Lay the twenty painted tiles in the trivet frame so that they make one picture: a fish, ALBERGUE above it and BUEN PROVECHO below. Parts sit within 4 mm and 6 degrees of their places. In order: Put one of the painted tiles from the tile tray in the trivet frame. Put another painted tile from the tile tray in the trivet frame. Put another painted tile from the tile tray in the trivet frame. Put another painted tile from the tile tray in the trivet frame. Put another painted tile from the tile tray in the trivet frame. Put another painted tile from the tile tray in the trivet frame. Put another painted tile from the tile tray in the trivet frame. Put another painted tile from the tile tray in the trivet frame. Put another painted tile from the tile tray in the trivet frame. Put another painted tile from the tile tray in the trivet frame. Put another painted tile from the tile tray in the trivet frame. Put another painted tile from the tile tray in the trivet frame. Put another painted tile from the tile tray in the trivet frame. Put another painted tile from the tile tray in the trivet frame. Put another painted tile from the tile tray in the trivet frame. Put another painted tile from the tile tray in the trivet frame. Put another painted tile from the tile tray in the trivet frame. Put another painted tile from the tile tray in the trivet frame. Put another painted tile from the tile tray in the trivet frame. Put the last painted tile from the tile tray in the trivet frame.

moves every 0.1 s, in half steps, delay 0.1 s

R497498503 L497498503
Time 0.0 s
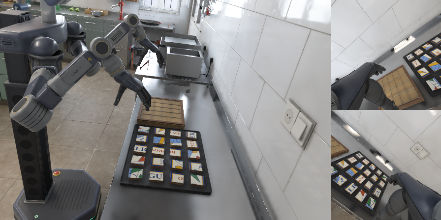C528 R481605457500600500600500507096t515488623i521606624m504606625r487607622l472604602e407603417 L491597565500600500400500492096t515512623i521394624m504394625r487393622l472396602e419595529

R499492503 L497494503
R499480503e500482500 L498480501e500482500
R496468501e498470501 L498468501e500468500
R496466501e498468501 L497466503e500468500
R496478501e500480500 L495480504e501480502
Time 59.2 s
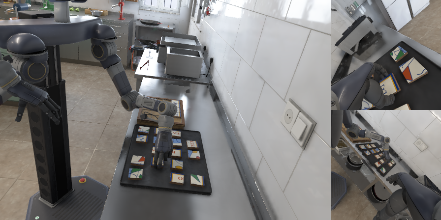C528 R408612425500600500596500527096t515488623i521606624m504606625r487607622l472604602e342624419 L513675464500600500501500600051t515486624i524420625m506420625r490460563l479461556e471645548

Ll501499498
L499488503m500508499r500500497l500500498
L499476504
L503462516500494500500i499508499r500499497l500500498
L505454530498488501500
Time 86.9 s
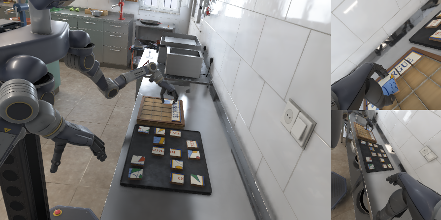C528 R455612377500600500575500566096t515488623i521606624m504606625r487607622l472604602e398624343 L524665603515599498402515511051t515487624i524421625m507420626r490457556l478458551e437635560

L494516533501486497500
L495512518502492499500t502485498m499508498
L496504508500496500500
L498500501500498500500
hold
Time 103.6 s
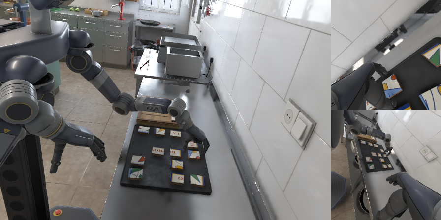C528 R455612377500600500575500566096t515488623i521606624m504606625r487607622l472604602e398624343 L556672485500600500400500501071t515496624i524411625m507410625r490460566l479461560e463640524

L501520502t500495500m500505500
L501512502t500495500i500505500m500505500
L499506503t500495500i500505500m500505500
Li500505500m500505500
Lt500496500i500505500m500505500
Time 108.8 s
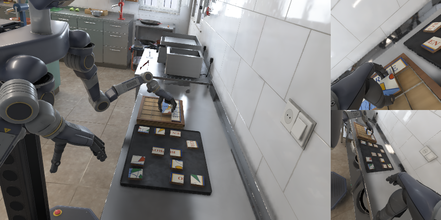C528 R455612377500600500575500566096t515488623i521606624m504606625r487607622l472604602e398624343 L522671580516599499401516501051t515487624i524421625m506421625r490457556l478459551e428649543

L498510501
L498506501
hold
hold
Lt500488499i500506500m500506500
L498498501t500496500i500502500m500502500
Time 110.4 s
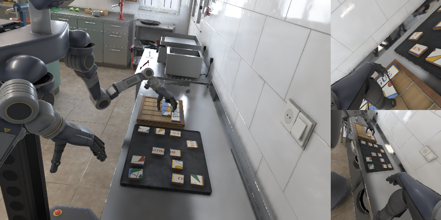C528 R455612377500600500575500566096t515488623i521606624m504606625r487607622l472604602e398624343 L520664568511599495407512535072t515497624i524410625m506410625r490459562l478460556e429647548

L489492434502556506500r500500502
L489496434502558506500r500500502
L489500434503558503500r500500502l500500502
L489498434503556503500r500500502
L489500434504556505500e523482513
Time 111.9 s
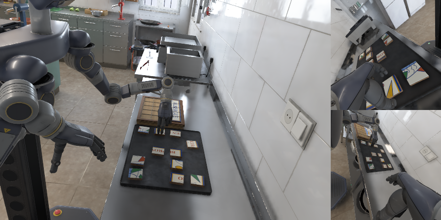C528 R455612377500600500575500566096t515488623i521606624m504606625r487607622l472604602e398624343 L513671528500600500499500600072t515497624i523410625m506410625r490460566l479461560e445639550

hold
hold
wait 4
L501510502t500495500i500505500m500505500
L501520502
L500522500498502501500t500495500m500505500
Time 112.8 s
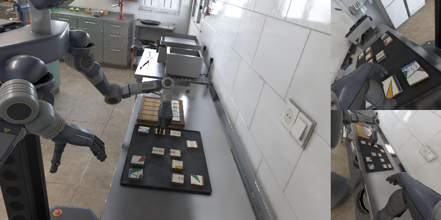C528 R455612377500600500575500566096t515488623i521606624m504606625r487607622l472604602e398624343 L514673528500600500499500600065t515494624i523414625m506413625r490460566l479461560e444640550

L499516498t500495500i500505500m500505500
Lt500496500i500505500m500505500
Lt500496500i500505500m500505500
Lt500496500i500505500m500505500
Lt500496500i500505500m500505500
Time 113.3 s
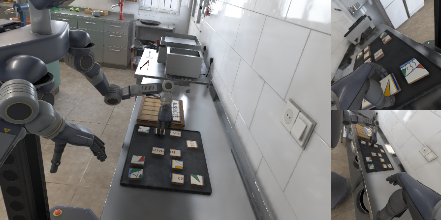C528 R455612377500600500575500566096t515488623i521606624m504606625r487607622l472604602e398624343 L514675528500600499500501600055t515489624i523419625m506419625r490460566l479461560e445640549

Lt500499500i501500500m500501500
L498500501t500494500i500501500m500502500l500500499
Lt501487499i500504500m500504499r500500497l500500497
Lt501484498i499507499m500506498l501500497
Lm500507498r500500497
Lt501485498i499509499m500509498r500500497l501499497
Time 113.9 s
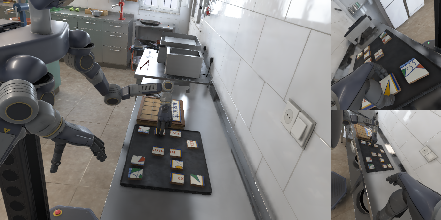C528 R455612377500600500575500566096t515488623i521606624m504606625r487607622l472604602e398624343 L514675528500600499500501600051t515487624i524421625m507421625r491460562l480461556e444640549

L498496501
L498488501r500500497
L499476503499498498500t500485498r500500497l500500498
L500464506499492498500
L500456513500484500500r499499498l500500498e496490514
L502456525498474501500
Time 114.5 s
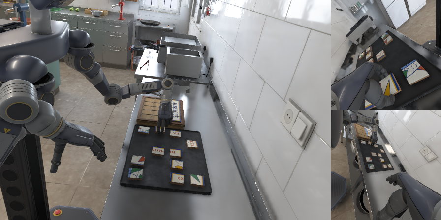C528 R455612377500600500575500566096t515488623i521606624m504606625r487607622l472604602e398624343 L514670529500600499496501600051t515487624i523421625m507421625r491460559l479460553e444639551

L505464534496462499500
L507474542493452498500r500499499l500499499
L507482546495446497500
L507490548495444497500
L507498548495442497500t501484498r500499499l500499499
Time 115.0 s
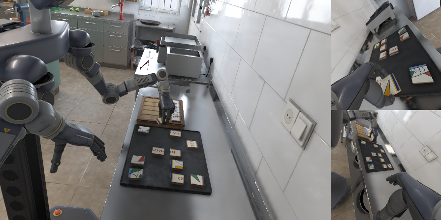C528 R455612377500600500575500566096t515488623i521606624m504606625r487607622l472604602e398624343 L516662539503600496456505589051t515487624i523421625m507421625r490459557l479459552e438642551

L507500548495442497500
L507498548496444495500
L507498548498444494500r499499499
L507500546498444494500
L507502546498444494500e476518478
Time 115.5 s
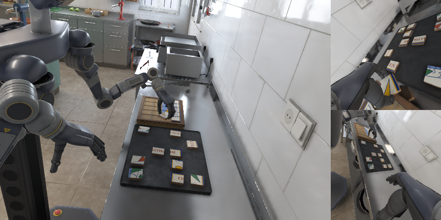C528 R455612377500600500575500566096t515488623i521606624m504606625r487607622l472604602e398624343 L519662552509599494416511553051t515487624i523421625m507421625r490458556l478459551e430648545

L509506546498444494500e478518478
L507512542498450494500
L505518534499456496500
L504520526501466497500
L503518516501478497500
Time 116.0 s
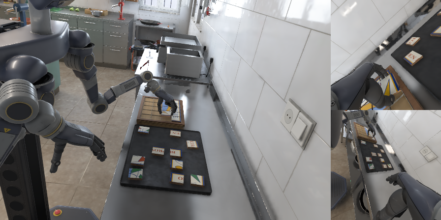C528 R455612377500600500575500566096t515488623i521606624m504606625r487607622l472604602e398624343 L522666564515599499401515507051t515487624i523421625m507421625r489458556l478458551e426652539

L501512508499488498500
L497506505
L499502503
L498500501502500499500
hold
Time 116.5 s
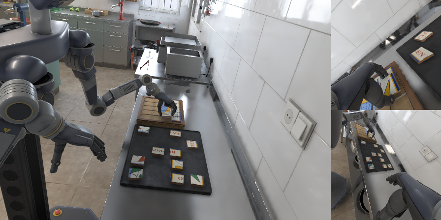C528 R455612377500600500575500566096t515488623i521606624m504606625r487607622l472604602e398624343 L522668566516599499401516501051t515487624i523421625m507421625r489458556l478458551e425653537

hold
L497504499
L497512497
L497516497
L497516499
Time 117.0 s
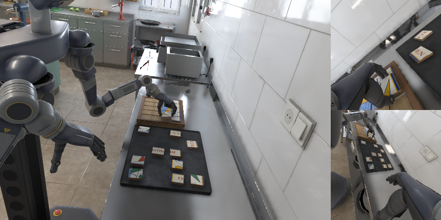C528 R455612377500600500575500566096t515488623i521606624m504606625r487607622l472604602e398624343 L522671565516599500401516501051t515487624i523421625m507421625r489458556l478458551e425653536

L498510501
L496506501
hold
hold
hold
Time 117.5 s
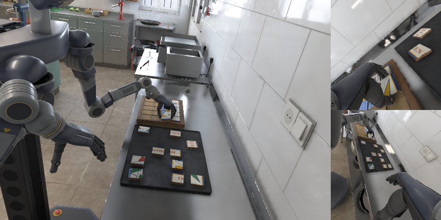C528 R455612377500600500575500566096t515488623i521606624m504606625r487607622l472604602e398624343 L522672565516599500401516501051t515487624i523421625m507421625r489458556l478458551e424654535

Lt501492500i500504500m500504500
L498498501t500501500i500501500m500501500
Lt500501500i500498500m500499500
L500496500t500502500i500497500m500497500
L500490500t500503500i500496500m500495500
L499482498t500507500i500492500m500491500r500501502l500501501
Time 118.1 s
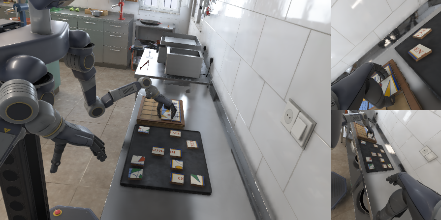C528 R455612377500600500575500566096t515488623i521606624m504606625r487607622l472604602e398624343 L522671565516599500401516501057t515490624i524418626m507418625r489458556l478458551e425654535

L498476488500494500500i500491500m500491500r501503503l501503503
L501470472500488500500r500502506l501502505
L504472448499478503500r500501504
L509476430499470504500r500500503
L511484412499464504500r500500502l500499503
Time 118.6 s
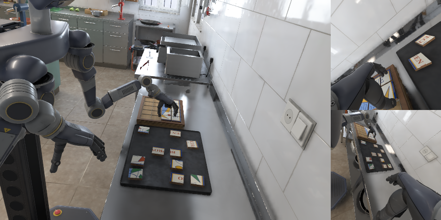C528 R455612377500600500575500566096t515488623i521606624m504606625r487607622l472604602e398624343 L523665555514599502402515486072t515497624i524410626m507410625r490460562l479461556e425655531

L511488404499458504500r500500502
L512492401499456503500r500500502l500500502
L512496401497456503500r500500502l500500501e534494495
L512498401497456503500r500500502l500500501
L514500401497456505500r500500502l501500501
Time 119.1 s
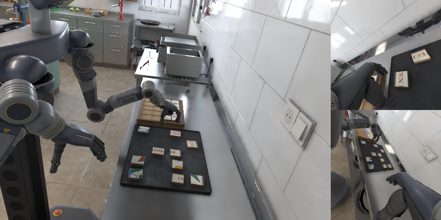C528 R455612377500600500575500566096t515488623i521606624m504606625r487607622l472604602e398624343 L526663528509599506415511449072t515497624i524410626m507410625r490460565l478460559e433655527

L514500401497456503500
L514498401497454503500
L512498401495456504500l500501500
L512498401495456504500
L512500401494456502500
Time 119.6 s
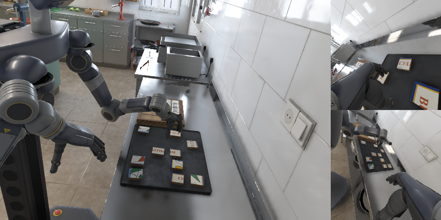C528 R455612377500600500575500566096t515488623i521606624m504606625r487607622l472604602e398624343 L530663498503600505447506416072t515497624i524410626m507410625r490460566l479461559e455647518

L512498401494458502500
L511500412494462502500e542466402
L510504421496466501500e517474389
L507512424496468501500e509470398
L507518426496468499500e517456417
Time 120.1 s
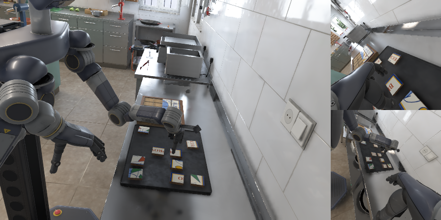C528 R455612377500600500575500566096t515488623i521606624m504606625r487607622l472604602e398624343 L533665474500600502479502402072t515497624i524410626m507410625r490460566l479461559e465637492

L506524435496472499500
L503524451496478501500
L503522470498486501500
L501514485497492499500
L499506496
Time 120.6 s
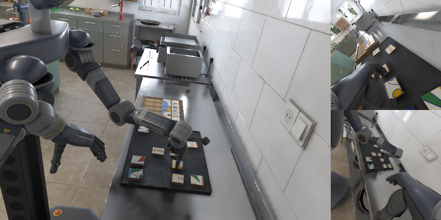C528 R455612377500600500575500566096t515488623i521606624m504606625r487607622l472604602e398624343 L535670464500600500495500400072t515497624i524410626m507410625r490460566l479461559e469628481

L498500501
hold
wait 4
L497500505
hold
hold
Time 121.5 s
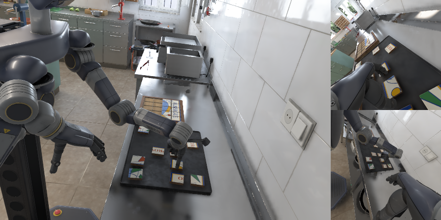C528 R455612377500600500575500566096t515488623i521606624m504606625r487607622l472604602e398624343 L535671464500600500494500400072t515497624i524410626m507410625r490460566l479461559e469628481

hold
L498510501t500495500i500504500m500505500
L498520501
L496520501t500495500m500505500
L496514501t500495500i500504500m500505500
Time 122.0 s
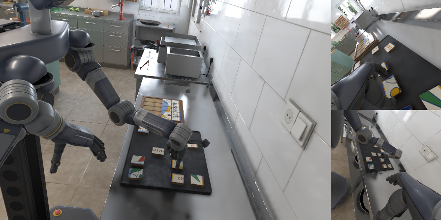C528 R455612377500600500575500566096t515488623i521606624m504606625r487607622l472604602e398624343 L535674464500600500494500400065t515493624i524413626m507414625r490460566l479461559e468629481

L498508501500500500500t500495500i500504500m500505500
Li500504500m500505500
L499498503t500496500i500504500m500505500
Lt500496500i500505500m500505500
Lt500501500m499500500
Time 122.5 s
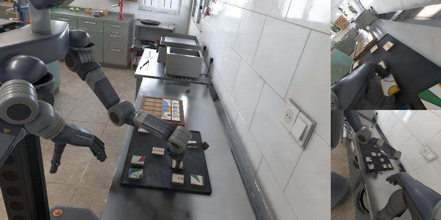C528 R455612377500600500575500566096t515488623i521606624m504606625r487607622l472604602e398624343 L535675464500600500494500400053t515489624i524420626m507420626r490460566l479461559e468629480

Li500505500m500499500
Lt500496500i500501500m500503499
Lt500488499i500503499m500506498r500499498l500499498
Lt501482498i499505499m500508498r500500497l501500497
Lt501484498i499506499l501499497
L497496503t501484498i499507499m500508498r500500497l501499497
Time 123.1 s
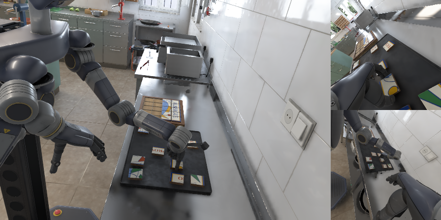C528 R455612377500600500575500566096t515488623i521606624m504606625r487607622l472604602e398624343 L535675464500600500494500400051t515487624i524421625m506421625r490460564l479461557e468629481

L497486503r500500497
L497476505l500500498
L498464513500504500500m500508499r500500497l500500498
L495456529502508499500
L489458550502514499500r500499497l500499498e480534521
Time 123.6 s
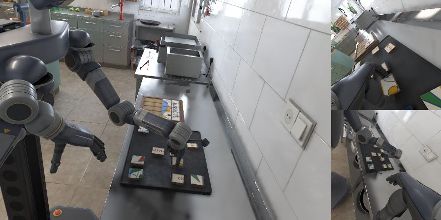C528 R455612377500600500575500566096t515488623i521606624m504606625r487607622l472604602e398624343 L534669466500600500492500400051t515487624i523421625m507421625r490460560l479460554e468630483

L486466572502520499500e463548521
L482474592503524501500e459554536
L481482603504526501500r500499499l500499499
L480490605504528499500
L479496604504528499500
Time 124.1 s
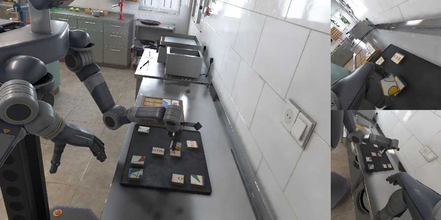C528 R455612377500600500575500566096t515488623i521606624m504606625r487607622l472604602e398624343 L531662488500600502472502404051t515487624i523421625m507421625r490459557l478459552e457644495

L479498604504528499500r499499499l500500499
L481498603504528499500
L481498603503528497500
L479498604503528497500
L480500605504528499500
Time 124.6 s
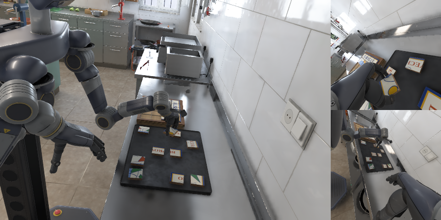C528 R455612377500600500575500566096t515488623i521606624m504606625r487607622l472604602e398624343 L525662519503600505445506417051t515487624i523421625m507421625r490458556l478458551e443653508

L480500605504528499500
L480500605501528497500
L479498604501528497500
L479498604503528497500
L479498604503528497500
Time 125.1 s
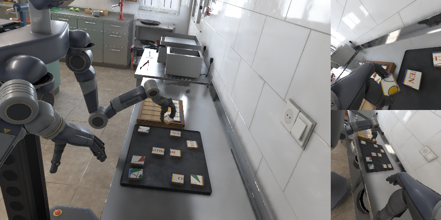C528 R455612377500600500575500566096t515488623i521606624m504606625r487607622l472604602e398624343 L520662548506600505425508434051t515487624i523421625m507421625r490458556l478458551e434656514

L480498605503528497500
L482500605503530497500
L481500603503530497500
L479498604501528497500
L479498604501528497500
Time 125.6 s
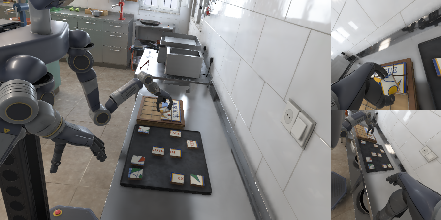C528 R455612377500600500575500566096t515488623i521606624m504606625r487607622l472604602e398624343 L516662576510599505411511456051t515487624i523421625m507421625r490458556l478458551e437654522

L479498604503528497500
L479498604503528497500
L479498604501528497500
L480502605501530497500
L479508604501528496500
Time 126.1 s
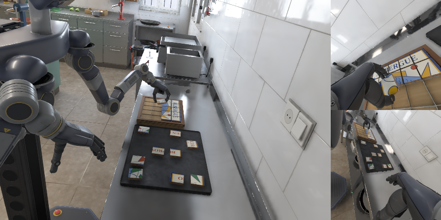C528 R455612377500600500575500566096t515488623i521606624m504606625r487607622l472604602e398624343 L511662605513599502403513482051t515487624i523421625m507421625r490458556l478458551e445645541

L482512592501524496500
L484516579501522497500
L487518557504516499500
L491518537502510499500
L495514518500506500500
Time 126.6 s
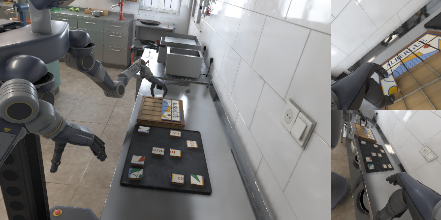C528 R455612377500600500575500566096t515488623i521606624m504606625r487607622l472604602e398624343 L507667624516599500401516500051t515487624i523421625m507421625r490458556l478458551e446632558

L497506509
L497502503502500499500
hold
hold
hold
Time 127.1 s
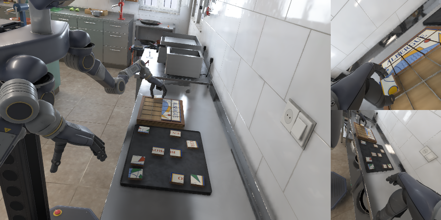C528 R455612377500600500575500566096t515488623i521606624m504606625r487607622l472604602e398624343 L507668626516599501401516501051t515487624i523421625m507421625r490458556l478458551e446631559

hold
L499498496
L498498494
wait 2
L499496498
hold
L499498498
L499504498500502500500
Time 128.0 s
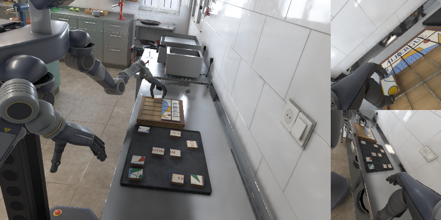C528 R455612377500600500575500566096t515488623i521606624m504606625r487607622l472604602e398624343 L507668625516599501401516501051t515487624i523421625m507421625r490458556l478458551e446632558

L499512496502504499500
L499514498
L499516498
L497512499
L496506499
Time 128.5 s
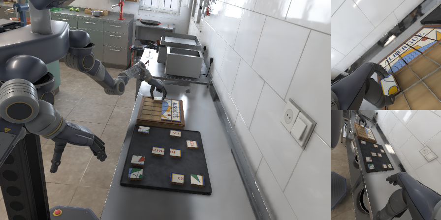C528 R455612377500600500575500566096t515488623i521606624m504606625r487607622l472604602e398624343 L507672625516599501401516503051t515487624i523421625m507421625r490458556l478458551e445632558

hold
hold
Lt500488499i500505500m499507499
Lt500495500i500502500m500503500
Lt500501500i500499500m500499500
L499496498t500502500i500498500m500498500
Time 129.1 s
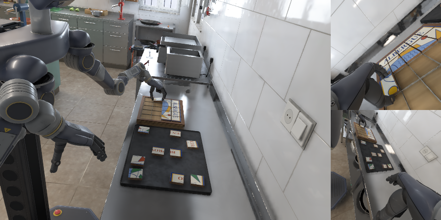C528 R455612377500600500575500566096t515488623i521606624m504606625r487607622l472604602e398624343 L507672625516599501401516503053t515488624i524420625m506421626r490458556l478458551e445633558

L499490498t500503500i500497500m500496500
L499482496500502500500t500504500i500496500m500496500
L496474487500508500500t500508500i500491500m500491500r500502503l500501501
L495470470500514500500t500506500r500502506l501502505
L495472445500526500500r500500505l501501504
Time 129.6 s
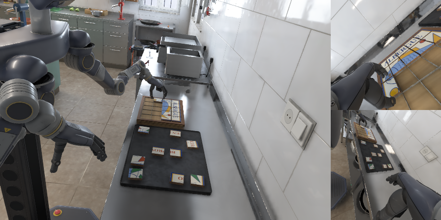C528 R455612377500600500575500566096t515488623i521606624m504606625r487607622l472604602e398624343 L507667621516599500402516508069t515496624i524411625m506412626r490460559l478459552e445633557

L492476425501536502500r500500503l501501503
L491482408501544502500r500500502l501502503
L489488396499552503500r500500502l501502503
L489494390499554504500r500500502
L489498390501554502500r500500502
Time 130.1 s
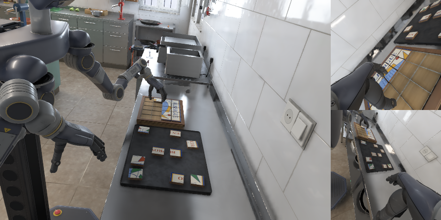C528 R455612377500600500575500566096t515488623i521606624m504606625r487607622l472604602e398624343 L505663596513599495413513548072t515497624i524410625m506410626r490459563l479462558e445639551

L489500388501554502500r500500502l500500501
L487500390501554502500r500500502
L489500394501552502500l500499501e487518479
L492498397501550502500e466514500
L490498398501550504500l500499501e454510515
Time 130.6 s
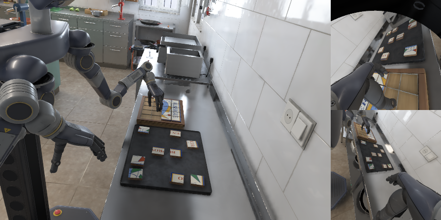C528 R455612377500600500575500566096t515488623i521606624m504606625r487607622l472604602e398624343 L502663567508599493446510584072t515497624i524410625m506410626r490459566l479461559e441645544

L488500392501552504500e458504520
L489502388501554502500e470500518
L489502388498554501500e483496514
L489500390500552500500e497494511
L489500390501552502500e509492508
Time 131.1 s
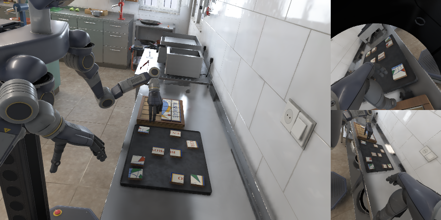C528 R455612377500600500575500566096t515488623i521606624m504606625r487607622l472604602e398624343 L499663534502600493497507600072t515497624i524410625m506410626r490459566l478461560e435645548

L489500390501554502500e519486513
L489498390502554499500e528476520
L489498390501552497500e538466526
L489500390502552499500e552456525
L489500390502552499500e569448519
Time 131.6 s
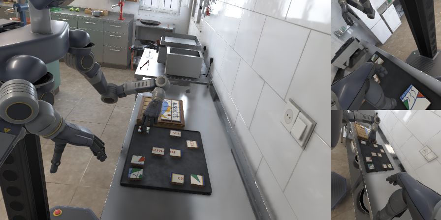C528 R455612377500600500575500566096t515488623i521606624m504606625r487607622l472604602e398624343 L496663504498600496546504588072t515497624i524410625m506410626r490459566l478461560e444637553

L489500390500552500500e582442505
L489500390499552498500e589450477
L489500390501552497500e588464448
L489498390501552497500e585472426
L489498390501552497500e581472413
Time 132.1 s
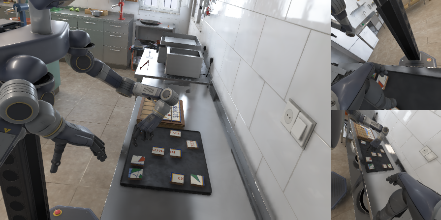C528 R455612377500600500575500566096t515488623i521606624m504606625r487607622l472604602e398624343 L493663477498600499580503559072t515497624i524410625m506410626r490459566l478461560e467625544

L488504392501552497500e573472401
L488508392499552498500e561472390
L489514401499548496500e546474390
L489522413499542496500e530478398
L492524435499532496500
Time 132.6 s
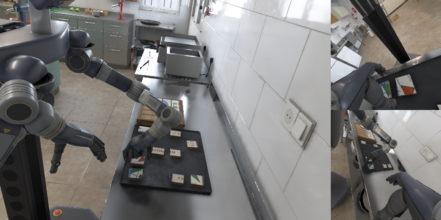C528 R455612377500600500575500566096t515488623i521606624m504606625r487607622l472604602e398624343 L491667449499600501599500517072t515497624i524410625m506410626r490459566l478461560e482618516

L494524456499522498500
L496518476499512498500
L497510490499506498500
hold
L498500501
